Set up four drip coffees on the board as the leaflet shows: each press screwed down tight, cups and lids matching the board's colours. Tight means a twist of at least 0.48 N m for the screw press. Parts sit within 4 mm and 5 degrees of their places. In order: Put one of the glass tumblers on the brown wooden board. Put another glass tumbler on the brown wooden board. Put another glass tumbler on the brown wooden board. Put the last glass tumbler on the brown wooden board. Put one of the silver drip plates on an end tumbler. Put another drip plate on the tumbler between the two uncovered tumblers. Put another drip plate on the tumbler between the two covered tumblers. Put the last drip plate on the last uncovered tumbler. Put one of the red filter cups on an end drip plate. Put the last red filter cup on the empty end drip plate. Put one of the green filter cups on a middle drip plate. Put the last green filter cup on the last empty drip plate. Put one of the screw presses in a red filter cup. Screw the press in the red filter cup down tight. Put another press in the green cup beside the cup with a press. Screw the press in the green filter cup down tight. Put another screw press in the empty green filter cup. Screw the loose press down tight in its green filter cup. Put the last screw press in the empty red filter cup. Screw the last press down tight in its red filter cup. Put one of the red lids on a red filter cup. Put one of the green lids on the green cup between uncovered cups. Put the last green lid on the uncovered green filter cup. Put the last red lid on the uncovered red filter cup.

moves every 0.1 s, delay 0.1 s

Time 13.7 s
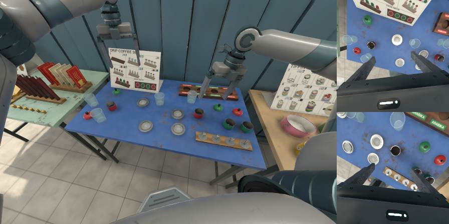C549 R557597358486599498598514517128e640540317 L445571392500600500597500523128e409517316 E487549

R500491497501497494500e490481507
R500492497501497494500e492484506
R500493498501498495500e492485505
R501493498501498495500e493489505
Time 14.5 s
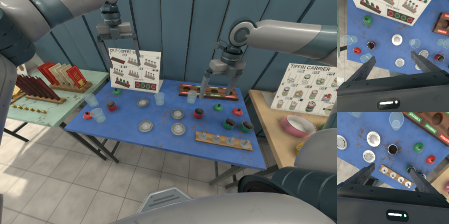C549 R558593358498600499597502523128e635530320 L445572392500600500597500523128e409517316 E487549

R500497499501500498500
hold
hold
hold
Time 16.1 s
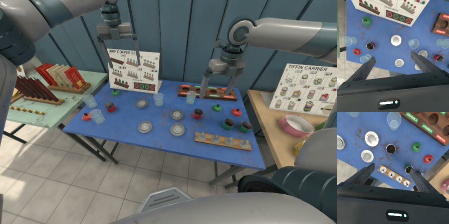C549 R558592358500600501597499523128e634528322 L445571393500600500597500523128e408517316 E487549

B541483462
B547480456
B549479453
B547480455
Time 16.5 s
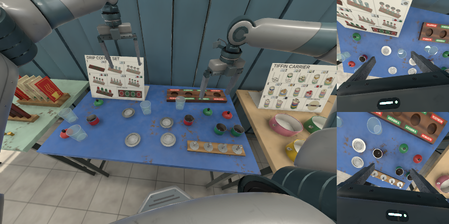C549 R558593358500600500597500523128e635528320 L445572392500600499597500523128e409517316 E487549

B542482459
B535485466
B526489475
B514495486
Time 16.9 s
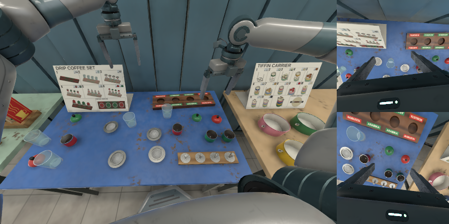C549 R558592357500600500597500523128e633528319 L445572392500600499597501523128e407517312 E487549

hold
hold
hold
hold
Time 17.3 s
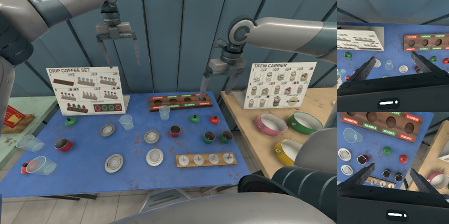C549 R558592357500600501597500523128e635528321 L445571392500600500597500523128e408517316 E487549

hold
hold
hold
hold
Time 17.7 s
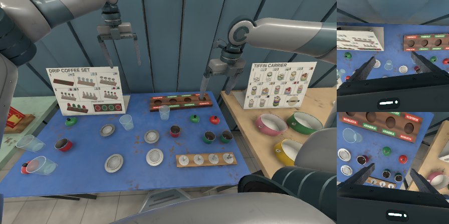C549 R558592357500600500597500523128e634528320 L445572392500600500597500523128e409517316 E487549

L494501492501500500464
L489505485
L477511472502500500500
L467516460503500500500
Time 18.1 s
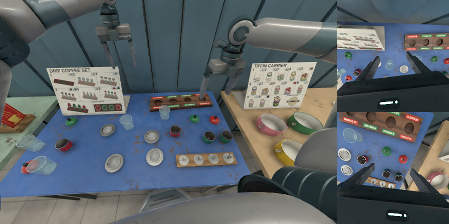C549 R558592358500600500597500523128e634528320 L443573390499600500597500523092e406517315 E487549

L456520447503500500500e428506463
L451523440504500500500e426506455
L448524436504500501500
L448525435504500501500
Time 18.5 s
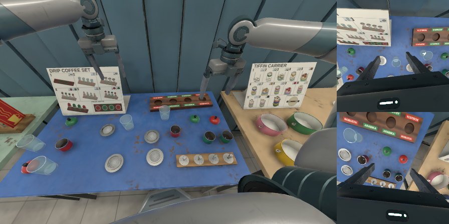C549 R558592358500600500597500523128e635528321 L430580374499600505597500523092e384518303 E487549

L448526435503500501500
L448527435503500500500
L447527435503500500500
L447527435503500500500e450522431
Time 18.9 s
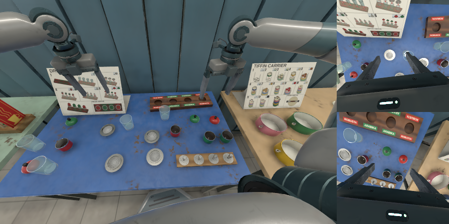C549 R558592358500600500597500523128e635528321 L413588353497599511597500523092e361523284 E487549

R500499499 L447527435503500501500
L448527436503500501500
L449528436503500501500
L449528437503500501500
